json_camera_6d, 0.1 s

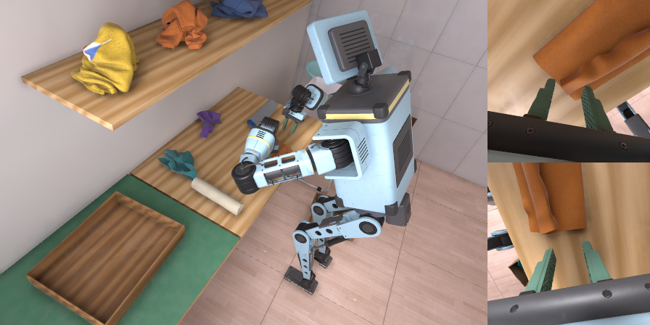R 230 -170 1740, -24 77 59, -82 -48 31, 39. L 89 -7 1588, -11 72 68, 99 4 12, 39. Base. Camera 1149, 10 -71 -69
{"right": {"position": [0.230, -0.170, 1.740], "rotation": [-0.522, 0.409, -0.748, -0.819, -0.485, 0.307], "gripper": 0.039}, "left": {"position": [0.089, -0.007, 1.588], "rotation": [-0.056, -0.693, 0.719, 0.992, 0.043, 0.119], "gripper": 0.039}, "base": [0.000, 0.000, 0.000]}

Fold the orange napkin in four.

{"right": {"position": [0.229, -0.154, 1.735], "rotation": [-0.542, 0.438, -0.717, -0.815, -0.482, 0.321], "gripper": 0.042}, "left": {"position": [0.092, -0.004, 1.590], "rotation": [0.103, -0.679, 0.727, 0.988, 0.155, 0.005], "gripper": 0.040}, "base": [0.000, 0.000, 0.000]}
